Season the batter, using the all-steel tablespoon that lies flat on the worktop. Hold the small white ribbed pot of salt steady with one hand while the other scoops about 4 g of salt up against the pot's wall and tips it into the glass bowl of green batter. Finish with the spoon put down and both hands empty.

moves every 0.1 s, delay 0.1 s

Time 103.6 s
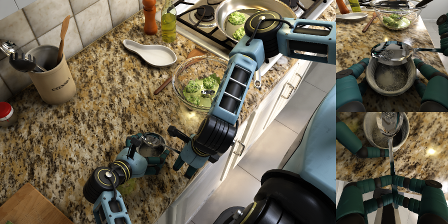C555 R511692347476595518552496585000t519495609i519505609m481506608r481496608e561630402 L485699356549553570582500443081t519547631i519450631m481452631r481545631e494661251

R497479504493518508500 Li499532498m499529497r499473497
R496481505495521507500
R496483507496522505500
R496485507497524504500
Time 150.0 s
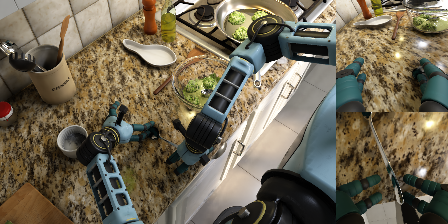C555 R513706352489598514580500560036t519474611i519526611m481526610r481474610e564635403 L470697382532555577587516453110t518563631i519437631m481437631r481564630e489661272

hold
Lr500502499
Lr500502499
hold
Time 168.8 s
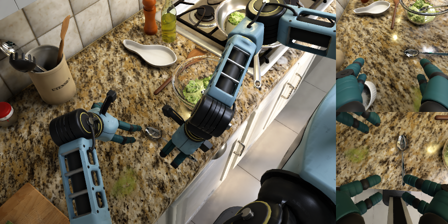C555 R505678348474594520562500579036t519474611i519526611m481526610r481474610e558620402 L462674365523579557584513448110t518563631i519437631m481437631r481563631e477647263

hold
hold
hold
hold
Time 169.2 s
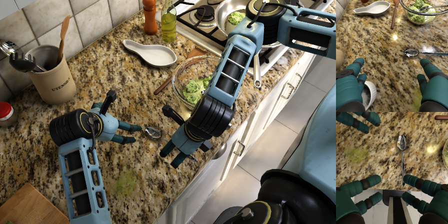C555 R505678348474594520562500579036t519474611i519526611m481526610r481474610e558620402 L462674365523579557584513448110t518563631i519437631m481437631r481563631e477647263

hold
hold
hold
hold
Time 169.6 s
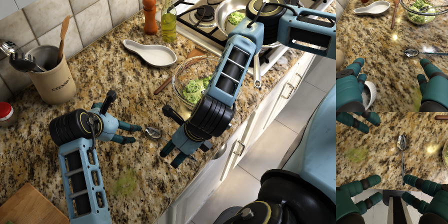C555 R505678348474594520562500579036t519474611i519526611m481526610r481474610e558620402 L462674365523579557584513448110t518563631i519437631m481437631r481563631e477647263

done
